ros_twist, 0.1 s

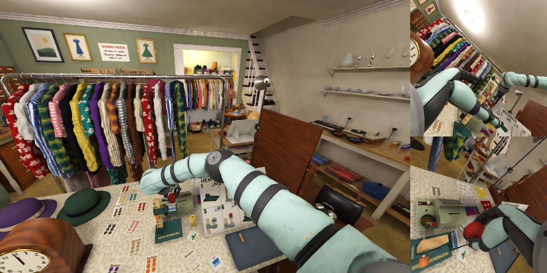R 584 -106 244, 3 5 -100, 47 -88 -3, 31, tips 11 18 104, 20 61 105, 5 61 105. L 348 182 266, 21 -96 17, -92 -26 -30, 81, tips 13 10 103, 18 -89 104, 3 -89 105. Base. Camera 88 -38 779, 82 -40 -41, -43 -90 1

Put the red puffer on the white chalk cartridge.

right_twist: {linear: {x: 0.000, y: 0.000, z: 0.000}, angular: {x: 0.06, y: 0.08, z: -1.35}}
right_gripper: {position: 0.016}
right_thumb: {thumb_x: 0.000, thumb_y: 0.000, thumb_z: 0.000}
right_index: {index_x: 0.000, index_y: 0.000, index_z: 0.000}
right_middle: {middle_x: 0.000, middle_y: 0.000, middle_z: 0.000}
left_twist: {linear: {x: 0.000, y: 0.000, z: 0.000}, angular: {x: 0.00, y: 0.00, z: 0.00}}
left_gripper: {position: 0.081}
left_thumb: {thumb_x: 0.000, thumb_y: 0.000, thumb_z: 0.000}
left_index: {index_x: 0.000, index_y: 0.000, index_z: 0.000}
left_middle: {middle_x: 0.000, middle_y: 0.000, middle_z: 0.000}
cmd_vel: {linear: {x: 0.000, y: 0.000}, angular: {z: 0.00}}
